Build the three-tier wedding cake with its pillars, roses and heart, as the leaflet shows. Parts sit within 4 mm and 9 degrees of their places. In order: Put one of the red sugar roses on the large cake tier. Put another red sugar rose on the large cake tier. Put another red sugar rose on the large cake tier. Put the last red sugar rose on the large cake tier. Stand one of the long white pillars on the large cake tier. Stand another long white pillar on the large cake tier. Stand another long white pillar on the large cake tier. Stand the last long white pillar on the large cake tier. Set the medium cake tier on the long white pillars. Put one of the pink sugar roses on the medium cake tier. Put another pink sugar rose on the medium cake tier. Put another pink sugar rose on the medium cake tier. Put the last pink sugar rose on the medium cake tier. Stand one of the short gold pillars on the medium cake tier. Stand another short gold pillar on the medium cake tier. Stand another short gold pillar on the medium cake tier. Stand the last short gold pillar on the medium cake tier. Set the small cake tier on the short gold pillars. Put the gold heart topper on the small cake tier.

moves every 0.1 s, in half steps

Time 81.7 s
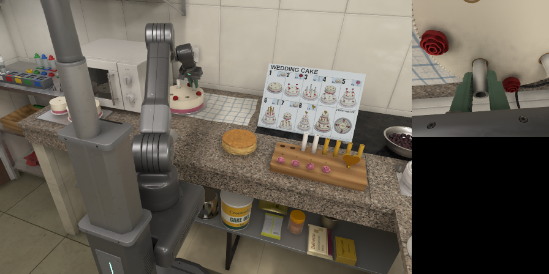C533 R487663628515591539407500536018e461571523

hold
hold
hold
R501498498500500500512
hold
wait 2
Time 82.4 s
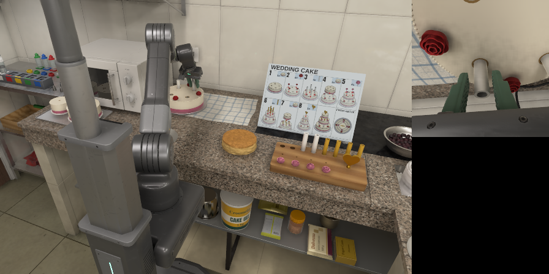C533 R487663628515591539407500536030e461571523

R501496498
R501490498
R501480496
R501466496
R504452495
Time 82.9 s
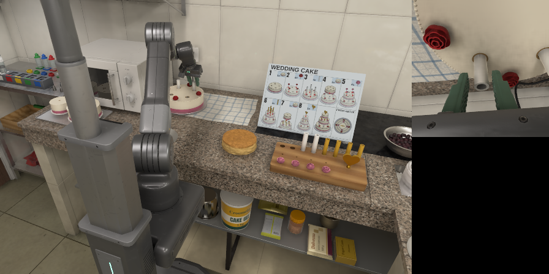C533 R487659628515591539407500536030e461569521

R514438481
R529438461
R553456433
R572480412
R582492400
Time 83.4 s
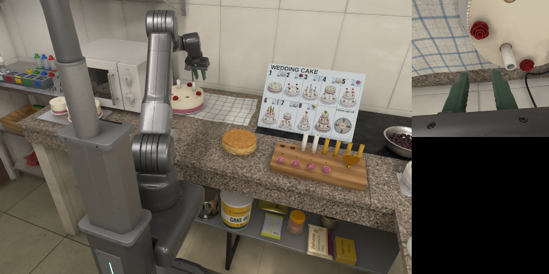C533 R496647617515591539407500536030e466557510

R584496397
R584496395503500499500
R582498396
R582498396501500498500
R584498397501500498500
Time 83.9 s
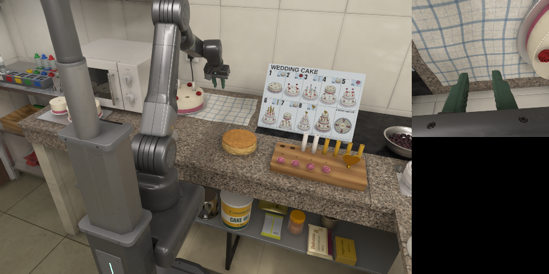C533 R521647586515590541406500535030e476544492

R584498397503500499500
R581498398
R581498398503502499500
R583498398
R584498397501500498500
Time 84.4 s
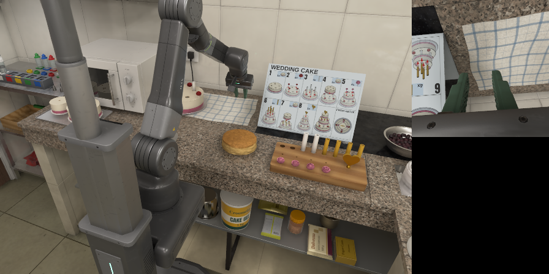C533 R544646557516589543407500536030e484538477

R582498396501500498500
R581496398503500499500
R581498398
R582498396501500498500
R581498398
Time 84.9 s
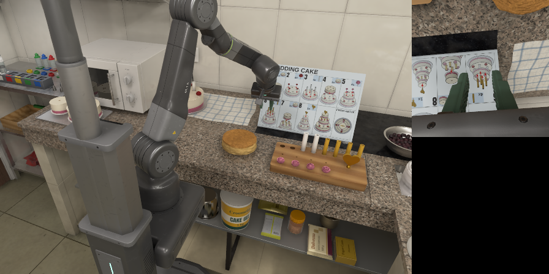C533 R565646532517588545406500535030e494537466

R581498398501500498500
R581498398
R579498397502500501500
R578500401
R567510416501502498500
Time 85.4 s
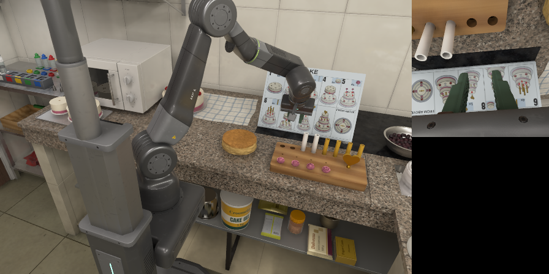C533 R590646500517587547406499535030e506540456

R550520436
R527526462
R509526484
hold
R498502499
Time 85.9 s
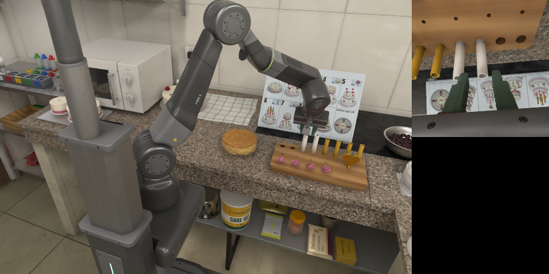C533 R598652491518587547407500536030e514543454

hold
hold
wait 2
R495500503
R493500502
hold
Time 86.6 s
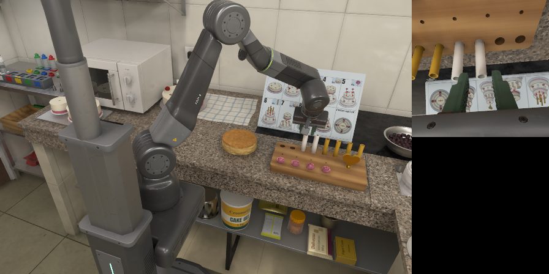C533 R597652491518587547407500536030e514543454

hold
hold
R503502516
R509508532
R514516542
R516524543
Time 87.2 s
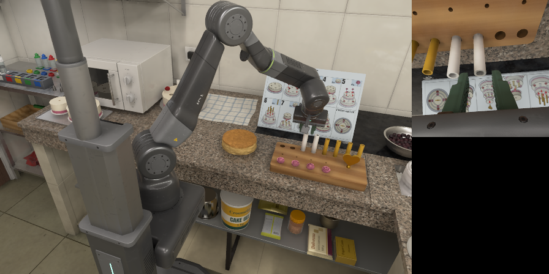C533 R599654497518587547407500536030e516545457

R509534526
R501542509
R498538499
R496528499
R496514499
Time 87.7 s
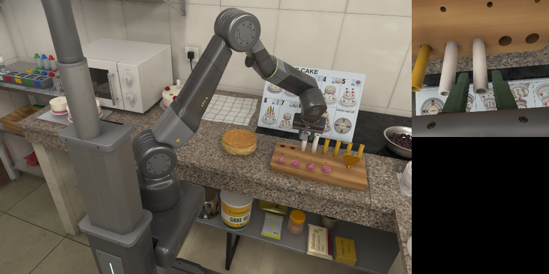C533 R601665501518587547407500536030e522550461

hold
R498498499
R498498499500500500483
hold
hold
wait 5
